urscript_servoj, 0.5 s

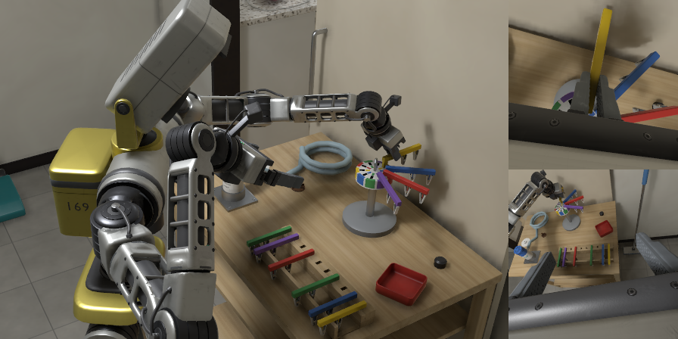R joints 89 59 -22 132 -74 90 37, 320 -152 546, 58 60 -55, 70 -72 -5, 110. L joints 59 45 -45 67 -142 79 48, 616 455 203, 42 32 -85, 61 -80 0, 11. Torso joints 481. Base. Camera 368 -1201 1236, -6 83 -55, 100 8 1
servoj([1.5475, 1.0317, -0.3916, 2.2983, -1.2881, 1.5637, 0.6487]) # right
rq_move(0) # right
servoj([1.0353, 0.7904, -0.7782, 1.1711, -2.4762, 1.3830, 0.8337]) # left
rq_move(230) # left
set_torso([0.481])
set_base([0.000, 0.000, 0.0000])

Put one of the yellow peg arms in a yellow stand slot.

servoj([1.0163, 0.7858, -0.7830, 1.1573, -2.4817, 1.3540, 0.8385]) # left
rq_move(255) # left
